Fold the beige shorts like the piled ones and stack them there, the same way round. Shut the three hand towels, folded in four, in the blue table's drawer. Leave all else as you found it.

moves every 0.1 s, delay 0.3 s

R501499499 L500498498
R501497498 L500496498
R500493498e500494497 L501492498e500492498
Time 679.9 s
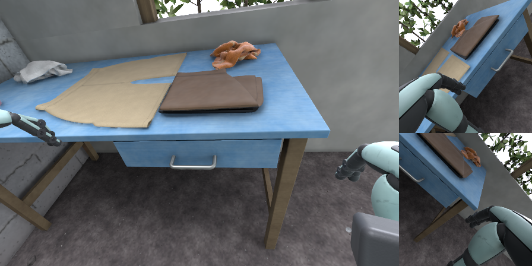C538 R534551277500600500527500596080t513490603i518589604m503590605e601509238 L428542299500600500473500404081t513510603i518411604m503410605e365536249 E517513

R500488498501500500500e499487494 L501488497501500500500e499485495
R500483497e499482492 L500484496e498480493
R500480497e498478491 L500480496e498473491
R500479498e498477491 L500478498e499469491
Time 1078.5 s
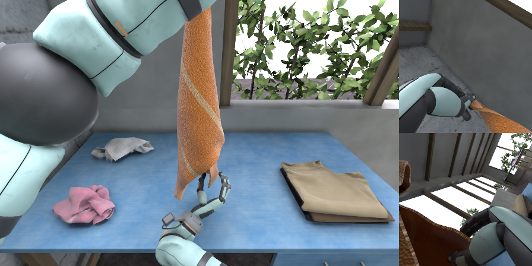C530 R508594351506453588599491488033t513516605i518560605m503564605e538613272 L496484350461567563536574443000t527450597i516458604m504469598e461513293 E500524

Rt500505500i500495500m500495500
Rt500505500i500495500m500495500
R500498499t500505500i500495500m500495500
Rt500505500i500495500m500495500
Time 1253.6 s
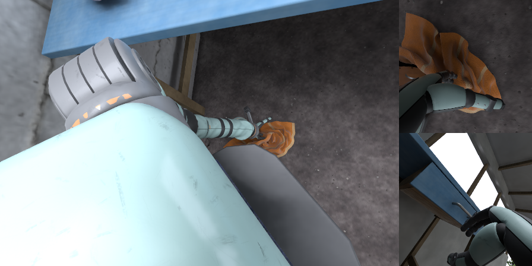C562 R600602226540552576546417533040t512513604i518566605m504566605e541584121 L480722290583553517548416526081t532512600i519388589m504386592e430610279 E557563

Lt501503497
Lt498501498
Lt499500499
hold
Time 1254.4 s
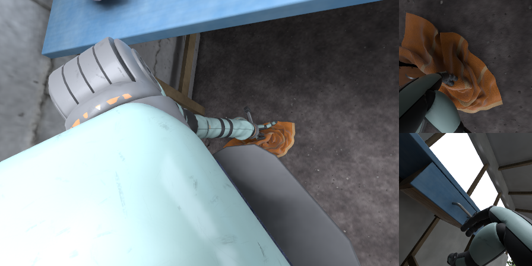C562 R600602226540552576546417533040t512513604i518566605m504566605e541584121 L480721290583553517548416526081t513531589i518390590m504389591e430610279 E557563

L500501498499508504500t500498502i500503502m500502502
L498501499500506503500t499497503i500501501m500501501
L497500498500505502500t500489507i500507504m500504502
L498500498500505501500t500498502i500503503m500504503
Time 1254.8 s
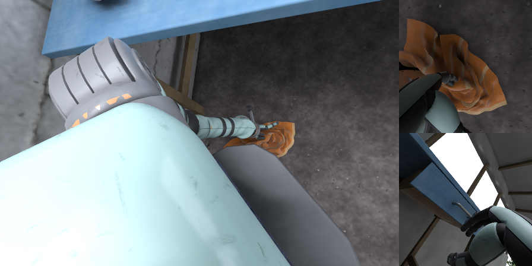C562 R600602226540552576546417533040t512513604i518566605m504566605e540584121 L480722289581557509554419523081t513528591i518393592m504391592e431611279 E557563

L498500498501505501500t500499501i500503503m500505504
L498499498501505502500t500501500i500501502
L498499497501505502500i500504503m500504503
L498500498501505501500t500497503i500505504m500504504
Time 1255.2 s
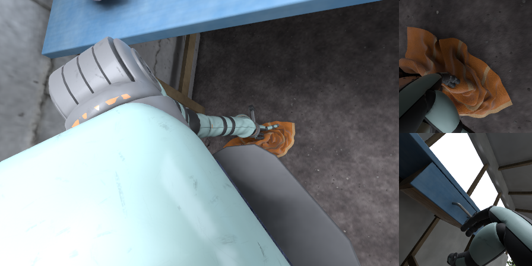C562 R600602226540552576546417533040t512513604i518566605m504566605e541584121 L479723288580559503558421518081t513524595i518396595m504395595e431611279 E557563

L498501498500505501500i500505504m500504504
L498500498500505501500t500495503i500505503m500505503
L498500498501505501500t500492504i500506504m500506504
L498500498501505501500t500495502i500507504m500506503
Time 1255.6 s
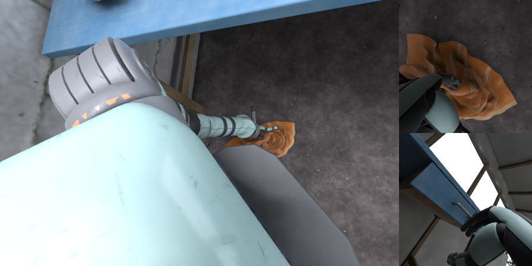C562 R600602226540552576546417533040t512513604i518566605m504566605e541584121 L478724287579561497561422512081t513522597i518401598m504399599e432611280 E557563

L498500499501505501500t500497502m500505503
L498500499501505501500t500497501i500506503m500506503
L498500498501505501500t500494503m500505502
L498500498501505501500t500494502i500507502m500504501
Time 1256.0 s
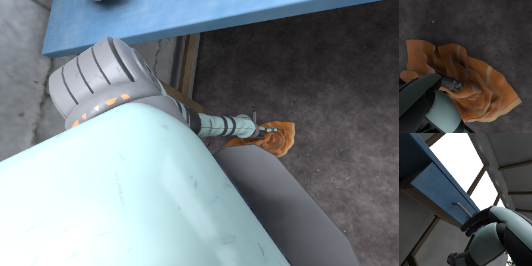C562 R600602226540552576546417533040t512513604i518566605m504566605e541584121 L477724286577563492563423506081t513516600i518408603m504406603e432611280 E557563

L499500499501506501500t500484503i500515504m500508501
L499501499501506500500t500498501i500503501m500504501
L498501499501505500500t500500501i500499499m500505500
L498501499501505501500t500502500i500496498m500504500
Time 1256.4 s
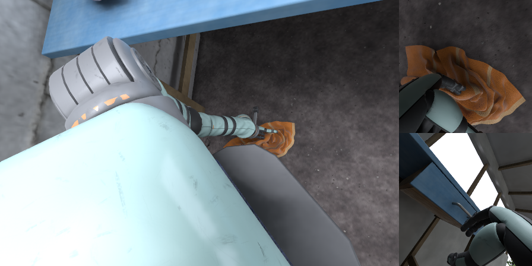C562 R600602226540552576546417533040t512513604i518566605m504566605e541584121 L476725285576564487565424500081t513508603i518418606m504411605e433611281 E557563

L499500499501505501500t500496501i500499499
L499500499501504501500t500495500
Li500497498
L499499500500501500500t500494501m500503500
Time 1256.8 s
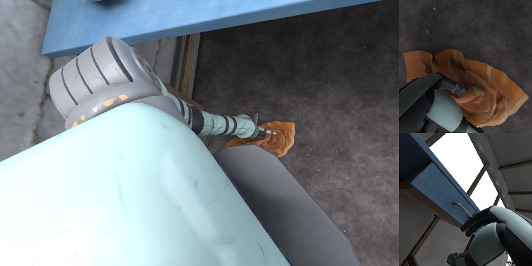C562 R600602226540552576546417533040t512513604i518566605m504566605e541584121 L475726284574565482565424493075t513506604i517420607m504417605e434611281 E557563

Lt500480501i500507501m500508500
Lt500501500i500496498m499500500
hold
Lm500496500
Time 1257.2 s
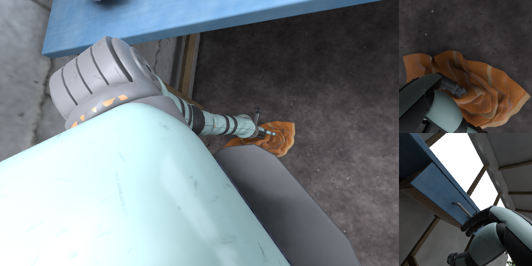C562 R600602226540552576546417533040t512513604i518566605m504566605e541584121 L475727284573565480565425491064t513498605i517422607m504421605e435611282 E557563

hold
Li501496498
Lt500503500i501495498m500497500
L498497500500499500500
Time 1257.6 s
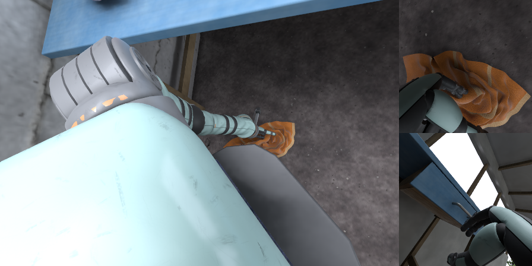C562 R600602226540552576546417533040t512513604i518566605m504566605e541584121 L475727284573565480565425491070t513502605i517421607m504419605e435611282 E557563

L497496500500498500500t500504500i500493498m500495500
L496496500501498500500
L496496500501498500500t500504499i500492498m500495500
L496497500501498501500m500497500
L496497500501498501500t500504499i500493498m500496500
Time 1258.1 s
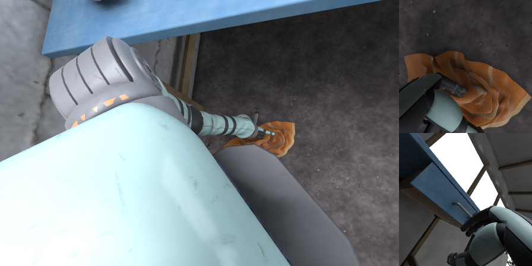C562 R600602226540552576546417533040t512513604i518566605m504566605e541584121 L474726285573566482566425492077t513506604i518418607m504415605e433611281 E557563

L496496500t500504499m500497499
L496496500501498500500
L496497500501498500500t500504498i500496498m500496498
L497498500501498500500t500504498i500496498m500496498
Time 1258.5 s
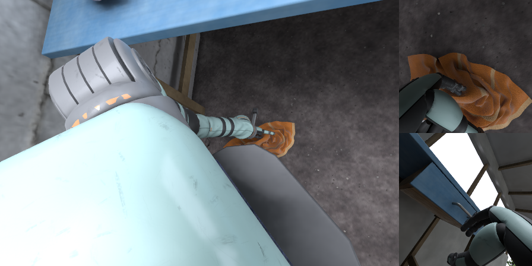C562 R600602226540552576546417533040t512513604i518566605m504566605e541584121 L472725285573567485567426493081t513510603i518412604m504411605e430610279 E557563

L496498500501498500500t500505497i500495497m500495497
L496498500501498500500t500503498i500497498m500497498
L497500500500498501500t500503498i500497498m500497498
L498503500500498501500t500503499m500498499
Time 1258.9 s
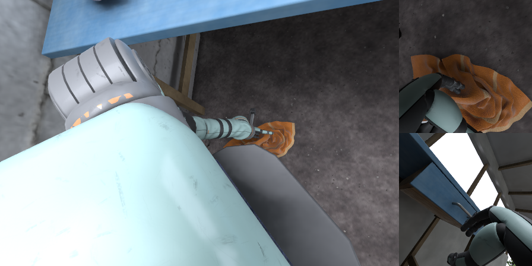C562 R600602226540552576546417533040t512513604i518566605m504566605e541584121 L471724285573567488567426494081t513514602i518407603m504406603e428610277 E557563

L498504500i500498499m500498499
L498504500501499500500t500502499i500498499m500498499
L497503500501498500500i500498499
L497503500t500502499i500498499m500498499
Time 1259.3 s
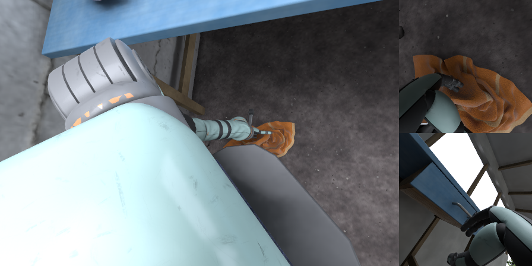C562 R600602226540552576546417533040t512513604i518566605m504566605e541584121 L470725285573568490568427496081t513518600i518404600m504403601e430610276 E557563

L497504500500499501500t500502499i500498499
L497504500500498501500t499502499i500498499m500498499
L497504500500498501500i500499499m500499499
L498504500t498502499i500498499m500499499
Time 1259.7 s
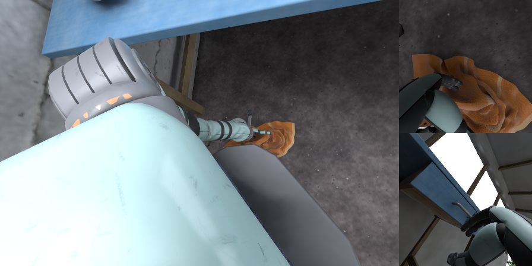C562 R600602226540552576546417533040t512513604i518566605m504566605e541584121 L468728285573568492568427496081t513519599i518402599m504401600e433611277 E557563

L498504499501498500500i500499499m500499499
L498503499501498500500t500502498i500498498m500498498
L498503499500499501500m500499499
L498503501500499501500
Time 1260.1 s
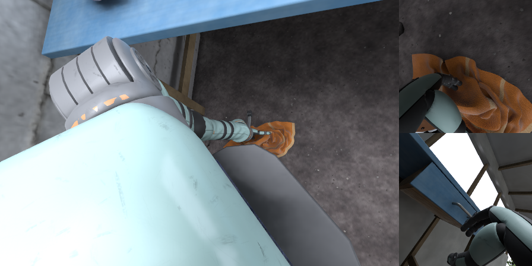C562 R600602226540552576546417533040t512513604i518566605m504566605e541584121 L467730285572569494569428498081t512521598i518400598m504400599e437612278 E557563

Lt501500499
hold
hold
L502498500500500499500
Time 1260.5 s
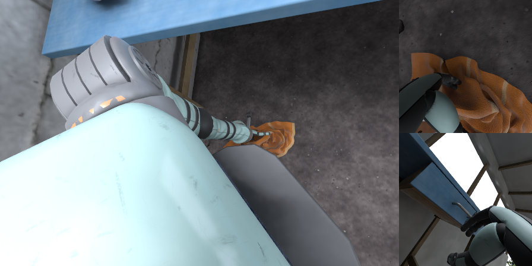C562 R600602226540552576546417533040t512513604i518566605m504566605e540584121 L466732285572569496569428499081t512523596i518399597m504398598e442612280 E557563

L505498500499500498500e505500507
L506498500498500498500t501500500e505500509
L505497500498500498500e503499508
L505497499498500498500e503499507
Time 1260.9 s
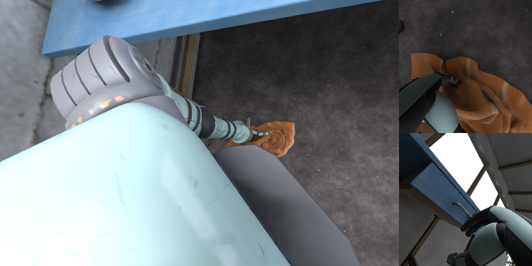C562 R600602226540552576546417533040t512513604i518566605m504566605e541584121 L467732285572569496569428499081t512522596i518399596m504398598e443612281 E557563

L505497499499500498500e503499508
L506497499499500498500e505499509
L505497500498500498500i500499500e507499510
L504497500t500500501i500501501e507499508
